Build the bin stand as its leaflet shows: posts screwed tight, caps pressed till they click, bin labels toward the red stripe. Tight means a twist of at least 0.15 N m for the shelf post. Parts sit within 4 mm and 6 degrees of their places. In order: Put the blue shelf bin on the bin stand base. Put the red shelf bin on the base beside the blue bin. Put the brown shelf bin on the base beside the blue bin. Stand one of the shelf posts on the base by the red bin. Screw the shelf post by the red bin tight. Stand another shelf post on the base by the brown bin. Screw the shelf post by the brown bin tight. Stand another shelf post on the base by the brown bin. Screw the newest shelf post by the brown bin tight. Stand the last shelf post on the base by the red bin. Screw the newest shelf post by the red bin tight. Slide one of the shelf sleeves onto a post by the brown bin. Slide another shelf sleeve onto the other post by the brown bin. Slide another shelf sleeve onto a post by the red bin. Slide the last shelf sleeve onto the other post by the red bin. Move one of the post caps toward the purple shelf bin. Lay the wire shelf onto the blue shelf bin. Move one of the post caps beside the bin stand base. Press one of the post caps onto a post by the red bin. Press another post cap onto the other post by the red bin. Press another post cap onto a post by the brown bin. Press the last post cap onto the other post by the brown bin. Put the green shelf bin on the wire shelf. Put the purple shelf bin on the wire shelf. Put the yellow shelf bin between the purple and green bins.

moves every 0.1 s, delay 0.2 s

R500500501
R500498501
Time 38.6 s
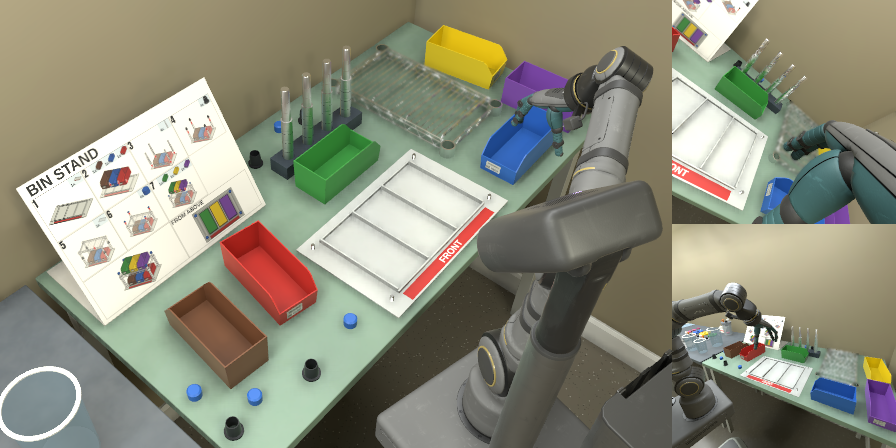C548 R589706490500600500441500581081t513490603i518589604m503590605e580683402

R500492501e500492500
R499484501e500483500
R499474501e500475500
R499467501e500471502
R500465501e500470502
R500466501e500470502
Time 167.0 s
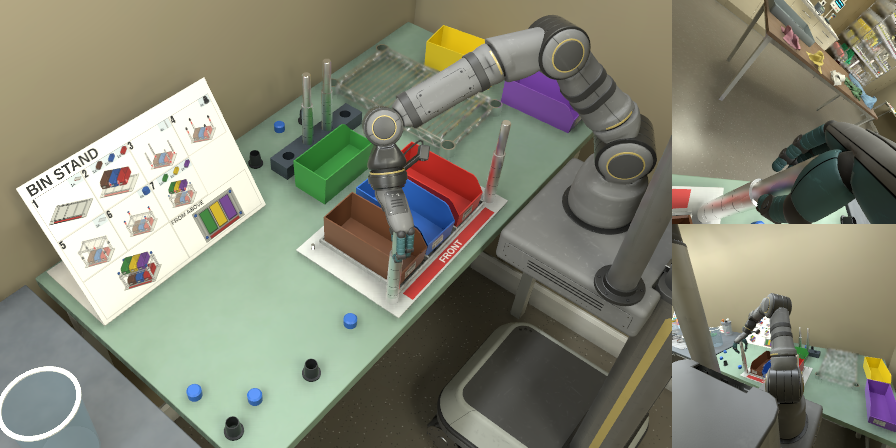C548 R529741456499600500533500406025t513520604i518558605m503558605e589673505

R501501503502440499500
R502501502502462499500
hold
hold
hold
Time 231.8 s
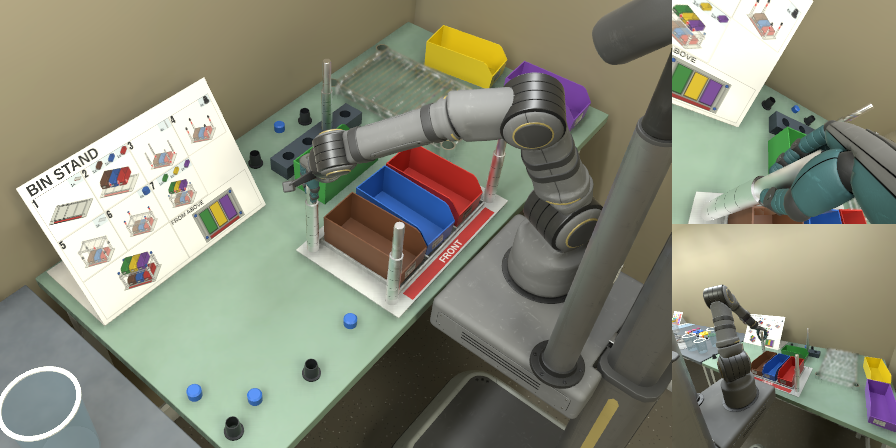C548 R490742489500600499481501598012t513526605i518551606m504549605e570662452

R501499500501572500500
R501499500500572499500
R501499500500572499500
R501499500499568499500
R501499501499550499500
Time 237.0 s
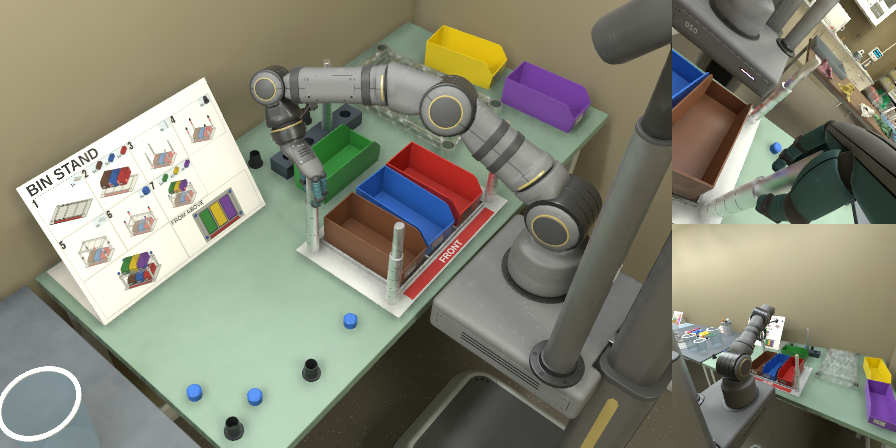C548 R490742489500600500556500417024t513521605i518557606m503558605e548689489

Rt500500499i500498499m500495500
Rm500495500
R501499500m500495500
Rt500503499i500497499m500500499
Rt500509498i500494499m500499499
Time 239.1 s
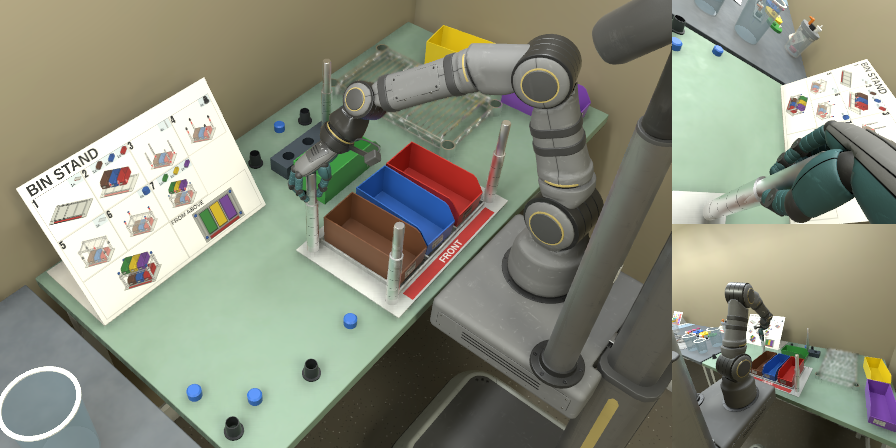C548 R490742489502600500402502481012t512527604i517551605m503551605e579660473

R500499501500544501500
R500499501500542501500e497500479
R500499501501546500500
R500499501502552500500
R500498502503560500500
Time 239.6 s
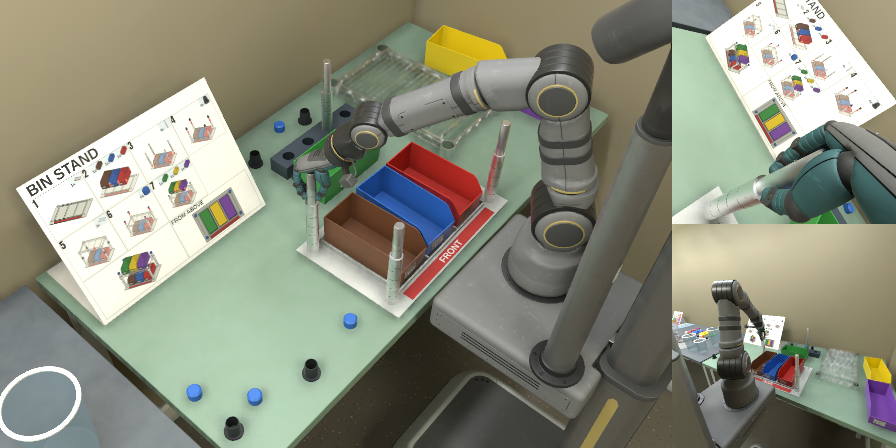C548 R490742489501600498409501542012t513527604i519552605m504551605e582657463

R500498502504566500500e466513471
R500498502504570500500
R500498502503572499500
R501498501502572499500
R501498501502572499500
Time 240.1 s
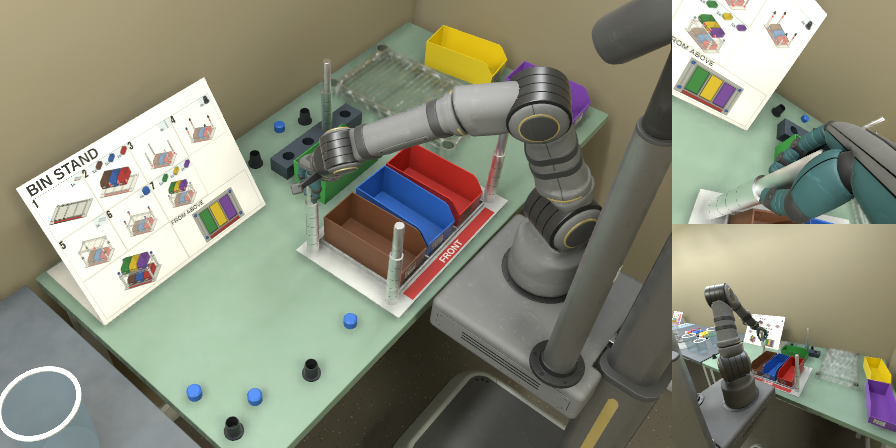C548 R490742489500600499470501595012t513526604i519551605m504550605e573660454

R501498501501572500500
R501499500501572500500
R501499500500572500500
R501499500500572499500
R501498500500562499500
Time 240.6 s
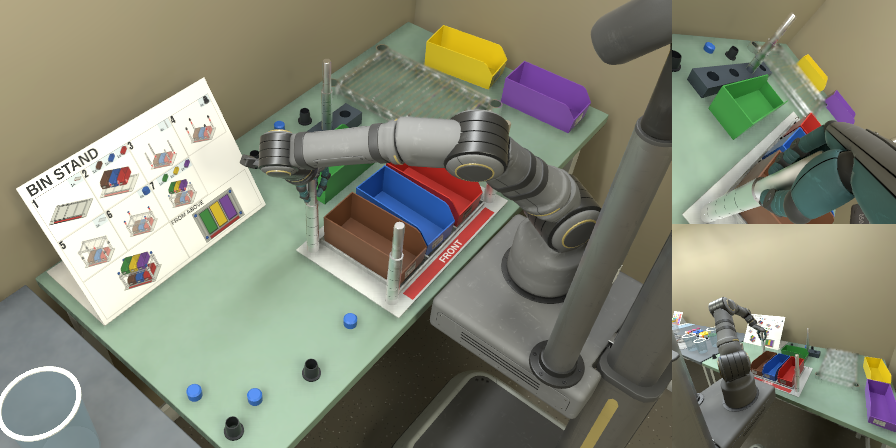C548 R490742489499600500562500578012t513525604i519550605m504550605e552674448

R501498500500541499500
hold
R502498500499508500500
hold
Rt502509498i499494498m500498500
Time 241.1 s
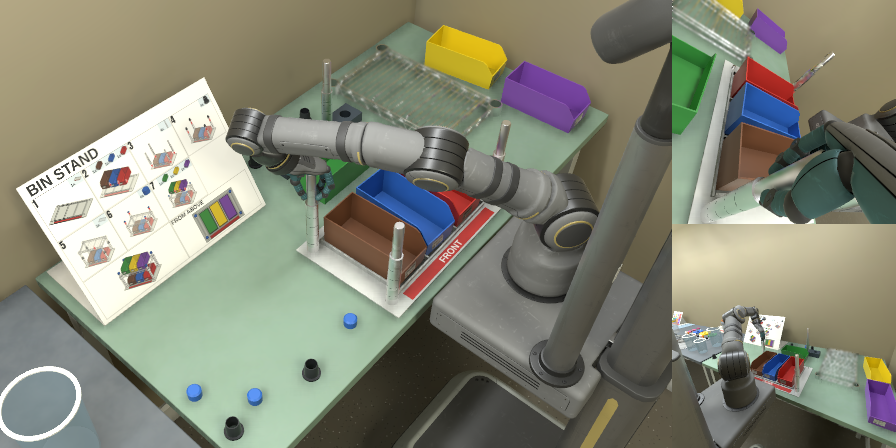C548 R490742489500600501597499525012t513525604i519550605m504550605e540689456

R501498500500500500500t502511497i499493497
Rt502512497i498492497m500497499
Rt502514496
Ri499491497
R501499501500497500500t501507498i500495498m500498499
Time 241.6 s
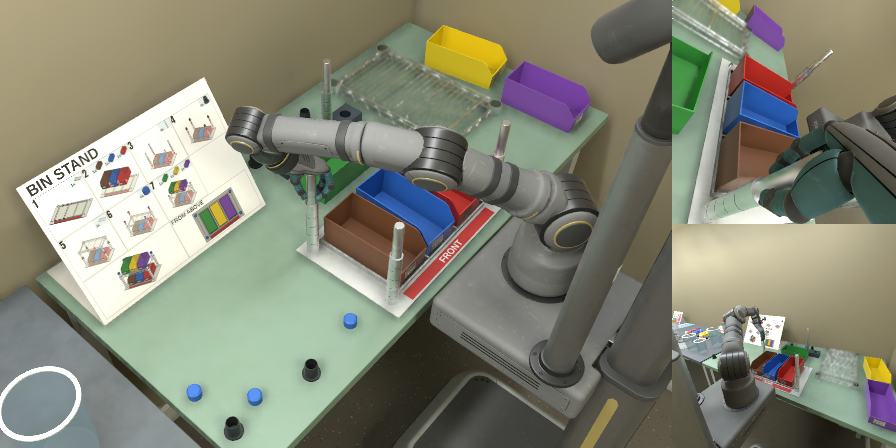C548 R490742489500600500597499524012t514525604i518551605m503549605e540689457

R501499501500492500500t500501500i501499500m500500501
R501499501500483500500t500499500i500501500m500501500
R501499501500472500500t500498500i500501500m500502500
R501500501500459500500t500498500i500502500m500503500
R501500501500446500500t499497500i500503500m500503500
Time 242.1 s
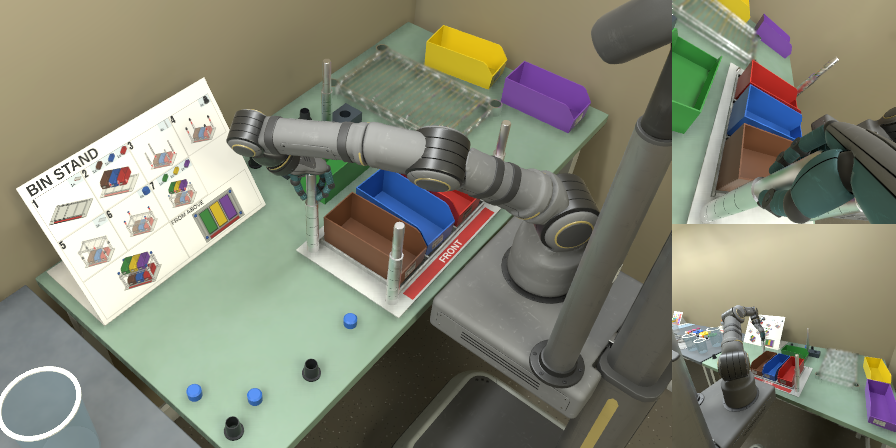C548 R490742489500600500594499534015t514524605i518552606m503550605e541688455

R501499501500436500500t499496500i500505500m500507500
R501499501500430500500t499497500
R501499500500427500500t499499500
R500500500500426500500
R500500499500426500500i499501500
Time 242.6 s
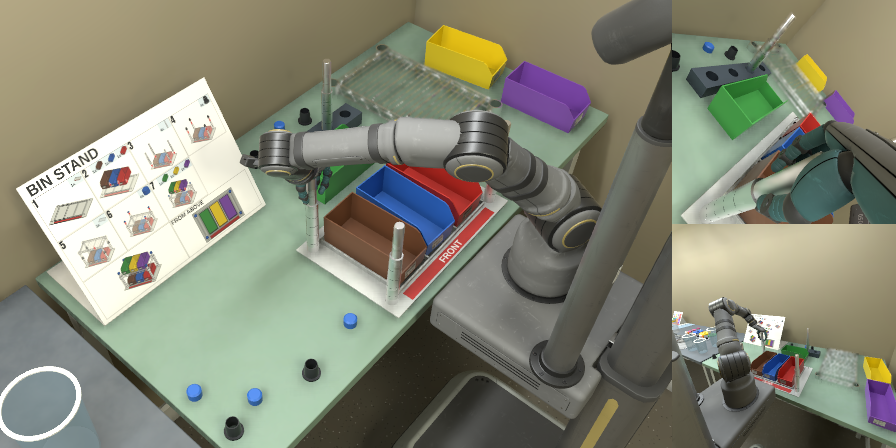C548 R490742489500600500546500589025t513520605i518557605m503557605e552675448

R500500499500426500500
R500500499500428500500
R501500499499429500500
R501500499499434500500
R501499501500442501500
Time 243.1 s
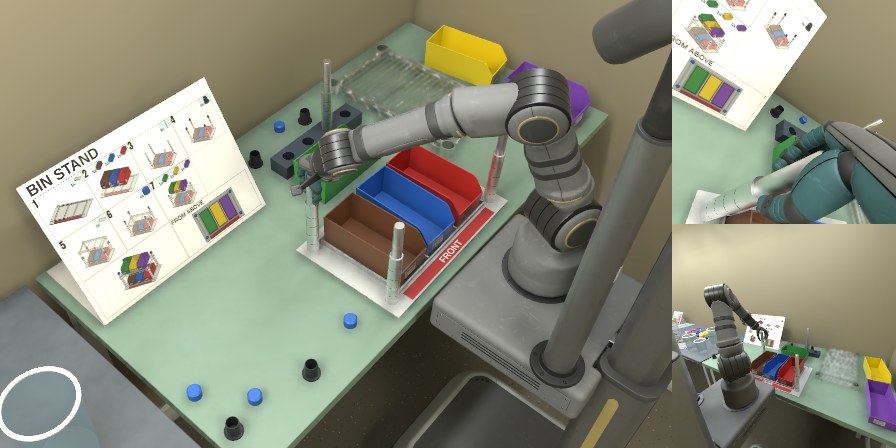C548 R490742489501600500451501587025t513520605i517558605m503558605e572661453

R500497502500450502500e515496522
R499497503500455502500
R499497504500456501500e504501524
R499498503500455501500e500503526
R499498502499453501500
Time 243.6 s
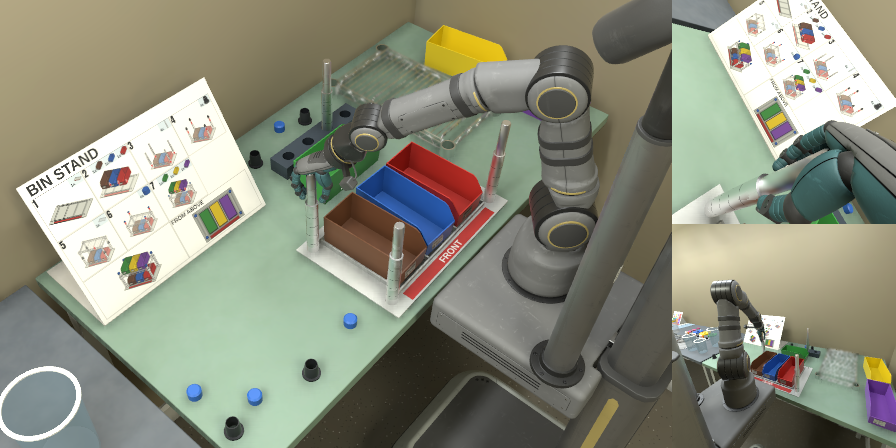C548 R491743488502600500405502531025t513520605i517558605m503558605e581657462

R498497501498446502500
R498497500497439501500
R498497500497432501500
R499498501497428501500
R500498501497427501500
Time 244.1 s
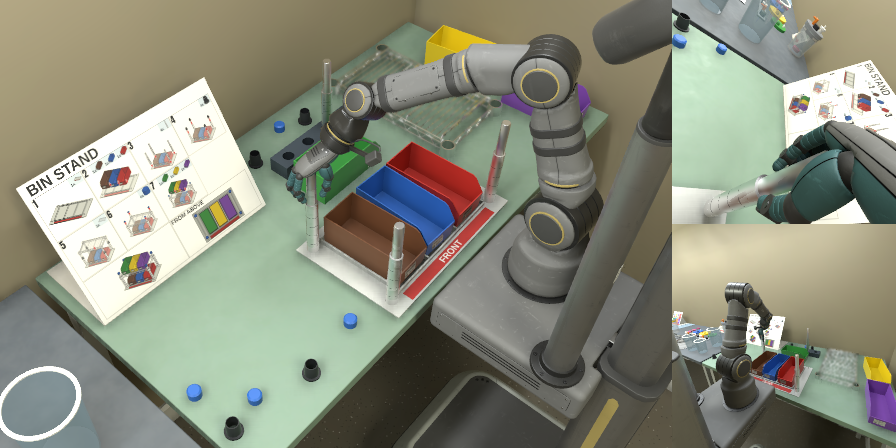C548 R491742489502600502407503463025t513520605i517558605m503558605e579660472

R501499502498427500500
R501499502498427500500
R501500502499427499500
R501500502499427499500
R501501502499428499500
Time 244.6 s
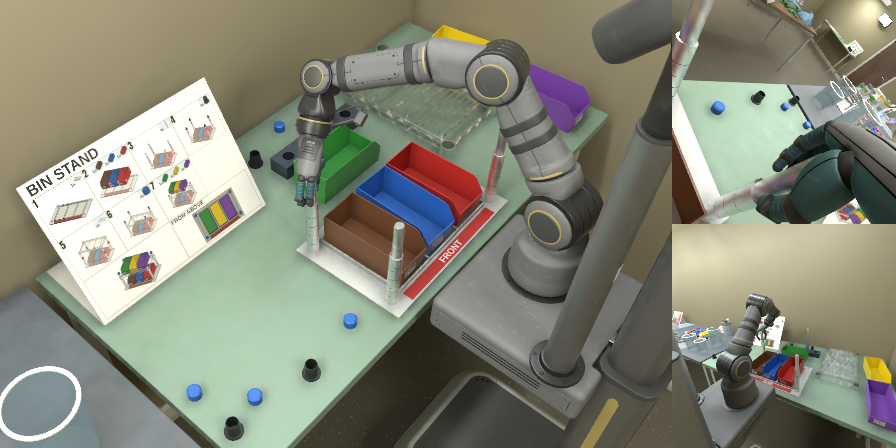C548 R490742488500600501479501402025t513520605i517558605m503558605e565671488

R501500502499443499500
hold
R502500501500484499500
hold
hold
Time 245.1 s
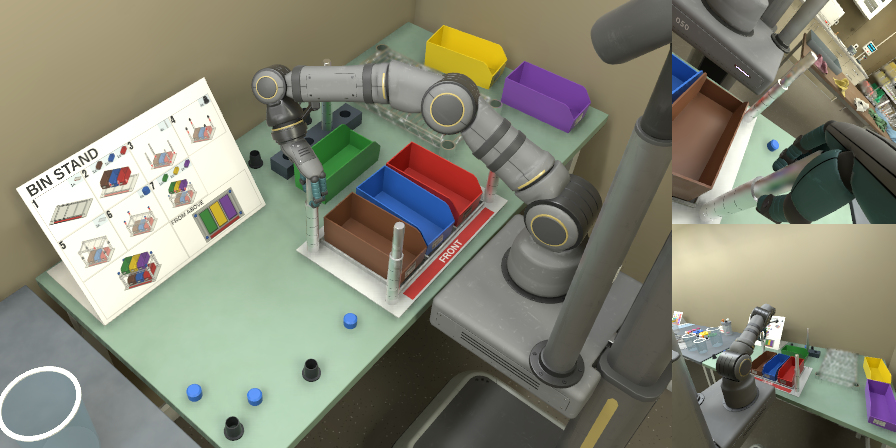C548 R490742489500600500554500416025t513520605i517558605m503558605e549688489

hold
Rt500502500i500498500m500499500
Rt500506500i500494500m500495500
hold
Rt500505500i500494500m500495500
Rt500499500i500494500m500495500
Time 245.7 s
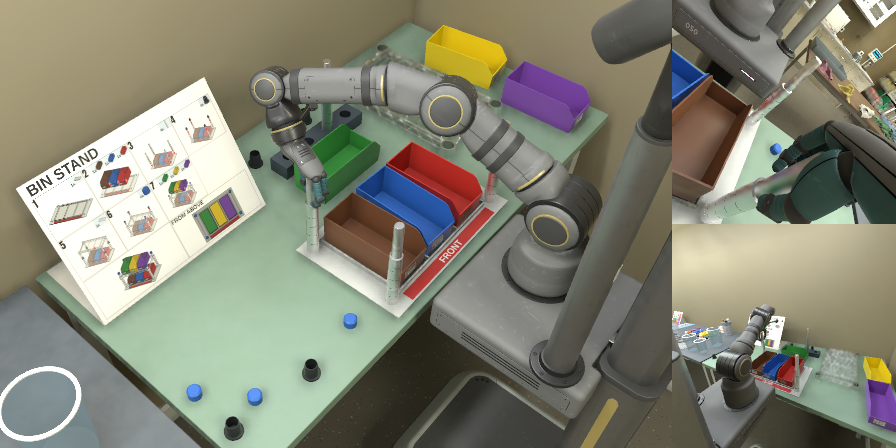C548 R490742489500600500556500417022t513522605i517557606m503557605e548689489

Ri500494500m500495500
Ri500499500m500495500
Ri500500499m500495500
Rt500503500i500499499m500499500
Rt501508498i500492498m500499499
